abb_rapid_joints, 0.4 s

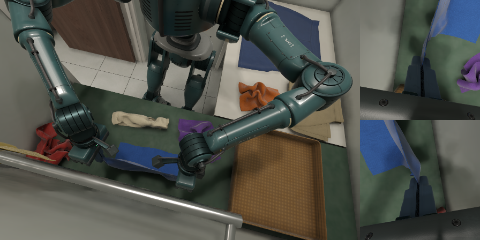R joints 104 5 -119 65 102 -60 -42, 605 -13 970, 29 5 -96, 94 16 29, 2. L joints 103 47 -113 94 84 -68 -31, 551 265 966, 28 6 -96, -95 -17 -28, 2. Torso joints 412. Base. Camera 577 235 1530, -34 -11 -93, -41 91 5
T_ROB_R: MoveAbsJ [103.8,5.4,-118.7,65.0,102.0,-60.1,-42.2], vmax, fine, tool0;
T_ROB_R: g_MoveTo 1.7;
T_ROB_L: MoveAbsJ [103.5,47.0,-112.9,94.0,83.9,-67.9,-31.3], vmax, fine, tool0;
T_ROB_L: g_MoveTo 1.7;
Set_torso [412.5];
Set_base [0.0,0.0,0.0];

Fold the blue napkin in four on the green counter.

T_ROB_R: MoveAbsJ [99.0,2.7,-120.2,59.0,97.5,-54.6,-42.3], vmax, fine, tool0;
T_ROB_R: g_MoveTo 0.0;
T_ROB_L: MoveAbsJ [99.9,44.4,-115.2,89.6,78.6,-60.9,-30.2], vmax, fine, tool0;
T_ROB_L: g_MoveTo 0.0;
